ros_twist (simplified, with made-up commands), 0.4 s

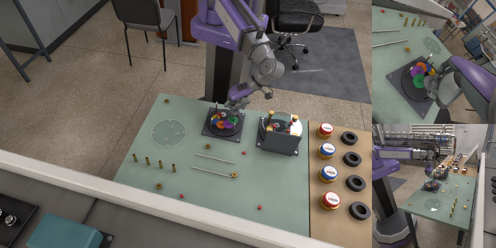R 462 314 91, 1 0 -100, 51 -86 0, 0, tips 17 38 104, 20 55 103, 7 33 75, -8 29 69, -17 31 61. Base. Camera 1145 536 852, -52 -36 -77, -54 84 -4

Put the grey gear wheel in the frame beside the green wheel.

twist: {linear: {x: -0.005, y: -0.008, z: -0.019}, angular: {x: 0.00, y: 0.00, z: 0.00}}
gripper: {position: 0.000}
thumb: {thumb_x: 0.000, thumb_y: 0.000, thumb_z: 0.000}
index: {index_x: 0.000, index_y: 0.000, index_z: 0.000}
middle: {middle_x: 0.000, middle_y: 0.000, middle_z: 0.000}
ring: {ring_x: -0.001, ring_y: 0.001, ring_z: -0.002}
little: {little_x: 0.000, little_y: 0.000, little_z: 0.000}
cmd_vel: {linear: {x: 0.000, y: 0.000}, angular: {z: 0.000}}
